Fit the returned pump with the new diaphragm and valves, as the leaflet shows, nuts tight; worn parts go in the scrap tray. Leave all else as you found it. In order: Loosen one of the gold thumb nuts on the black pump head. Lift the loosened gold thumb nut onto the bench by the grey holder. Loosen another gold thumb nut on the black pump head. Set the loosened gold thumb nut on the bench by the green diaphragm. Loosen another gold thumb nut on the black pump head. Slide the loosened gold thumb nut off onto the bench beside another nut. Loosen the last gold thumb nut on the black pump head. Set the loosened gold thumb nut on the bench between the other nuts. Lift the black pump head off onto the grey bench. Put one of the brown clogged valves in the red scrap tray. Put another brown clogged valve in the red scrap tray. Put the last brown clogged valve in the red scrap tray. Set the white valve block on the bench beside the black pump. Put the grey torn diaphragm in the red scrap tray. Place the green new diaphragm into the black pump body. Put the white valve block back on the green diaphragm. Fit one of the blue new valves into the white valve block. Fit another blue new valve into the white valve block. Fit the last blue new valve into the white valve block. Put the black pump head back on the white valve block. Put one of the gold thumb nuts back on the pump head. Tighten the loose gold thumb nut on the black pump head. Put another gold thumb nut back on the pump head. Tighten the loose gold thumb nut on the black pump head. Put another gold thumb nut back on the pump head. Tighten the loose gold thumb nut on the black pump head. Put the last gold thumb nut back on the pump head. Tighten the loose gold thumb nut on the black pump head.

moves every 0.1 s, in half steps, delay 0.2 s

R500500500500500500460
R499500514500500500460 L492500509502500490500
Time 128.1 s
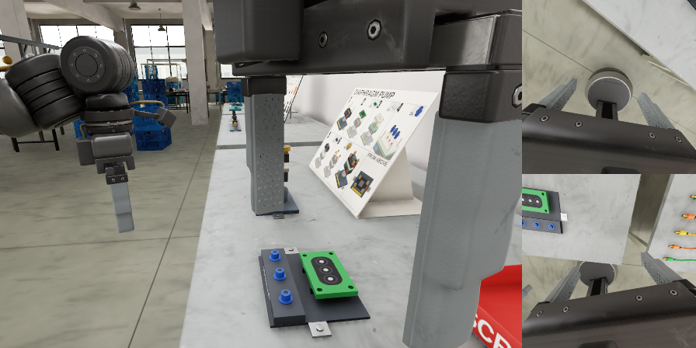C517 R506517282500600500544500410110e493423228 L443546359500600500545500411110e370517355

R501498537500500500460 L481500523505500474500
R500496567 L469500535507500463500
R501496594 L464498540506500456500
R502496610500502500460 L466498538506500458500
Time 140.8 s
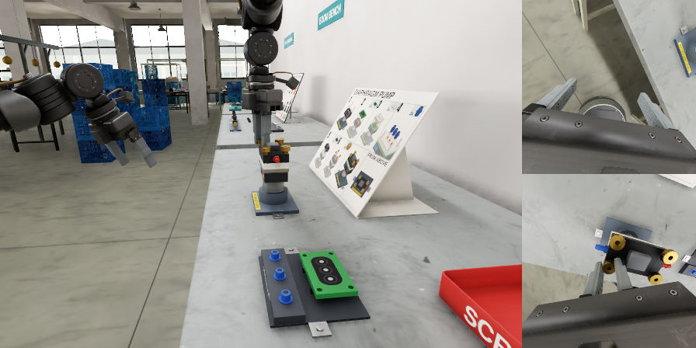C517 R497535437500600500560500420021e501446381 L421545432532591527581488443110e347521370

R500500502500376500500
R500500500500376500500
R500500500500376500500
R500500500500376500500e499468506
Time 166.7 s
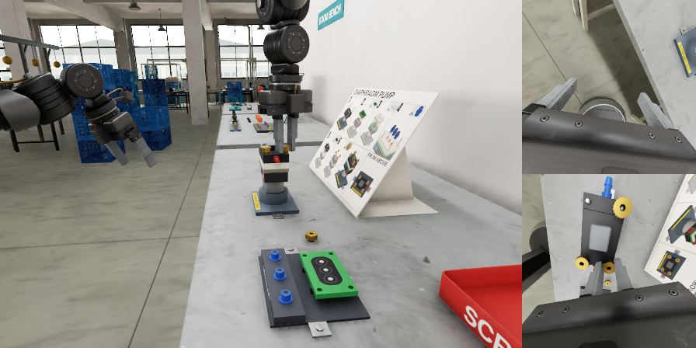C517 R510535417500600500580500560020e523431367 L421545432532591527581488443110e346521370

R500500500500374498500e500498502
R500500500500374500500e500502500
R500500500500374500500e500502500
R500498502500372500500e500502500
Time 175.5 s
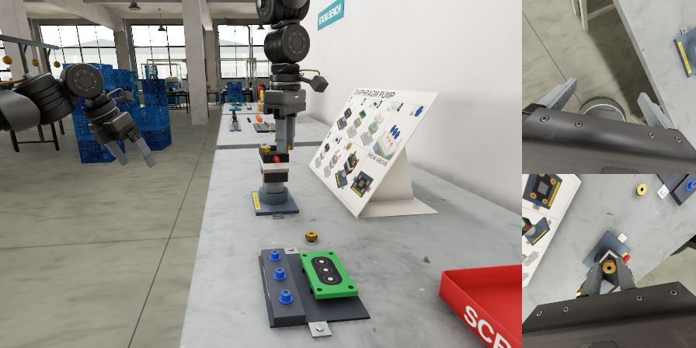C517 R510535417500600500439500421027e523432367 L421545432532591527581488443110e346521370

R500502500500626500500
R500500500500628500500
R500500500500626500500
R500500500500626500500
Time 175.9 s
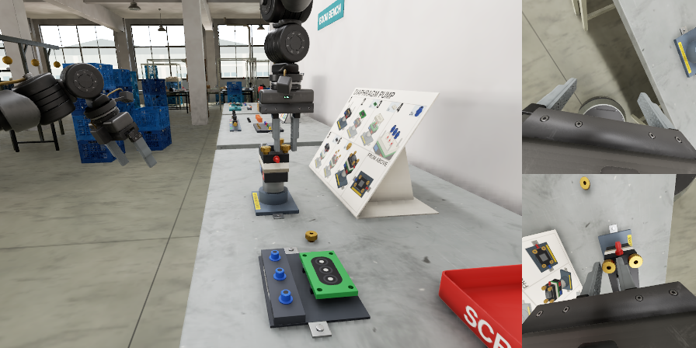C517 R510535417500600500400500499027e525438364 L421545432532591527581488443110e346521370

R500500500500626500500e500508498
R498500498500626500500e500498502
R498498500500626500500e500496502
R498500500500628500500e497496504
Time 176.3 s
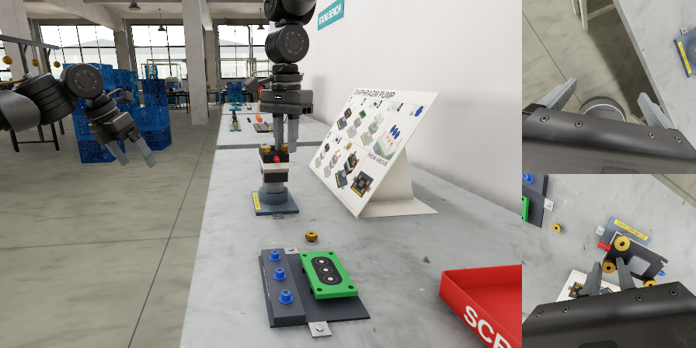C517 R510535417500600501437499577027e525443363 L421545432532591527581488443110e346521370

R500500500500628500500e497500504
R500500500500626500500e497500504
R500502498500628502500e500502502
R500498500500628502500e500498502
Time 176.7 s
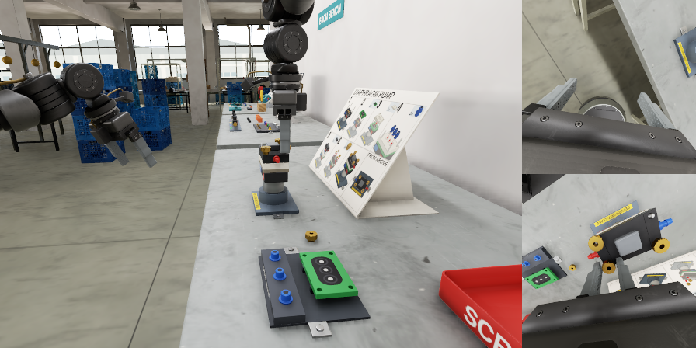C517 R510535417501600501521499598027e525442363 L421545432532591527581488443110e346521370

R500498500500628500500e500498500
R500500500500628500500e500500500
R500500500500626500500e497504504
R500500500500628500500e498500502
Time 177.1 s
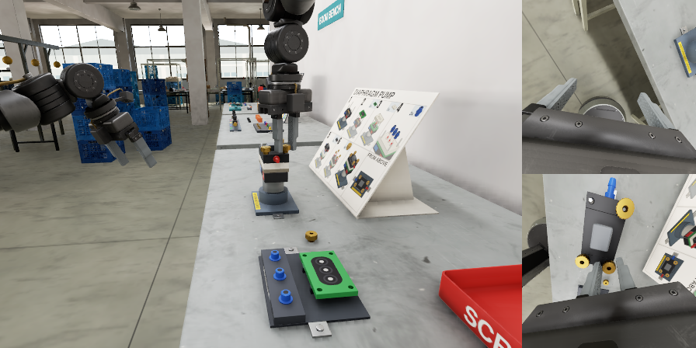C517 R510535417500600500590500544027e525442363 L421545432532591527581488443110e346521370

R500500500500626500500e498506502
R500500498500628502500
R500500498500620502473
R500500498500576500500e501512496
